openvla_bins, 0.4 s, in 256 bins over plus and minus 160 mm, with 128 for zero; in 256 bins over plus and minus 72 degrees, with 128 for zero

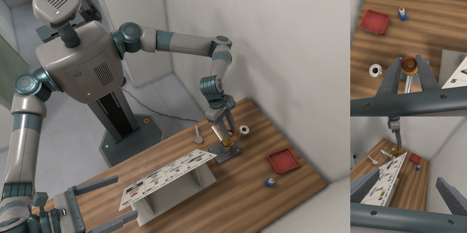R -151 231 615, 81 -15 57, 56 49 -67, 128. L 243 72 935, 42 73 54, -69 64 -32, 34. Base. Camera 1078, -8 -51 -86

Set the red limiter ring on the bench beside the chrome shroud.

128 128 128 128 128 128 255 136 126 128 128 128 128 48 128 128 128
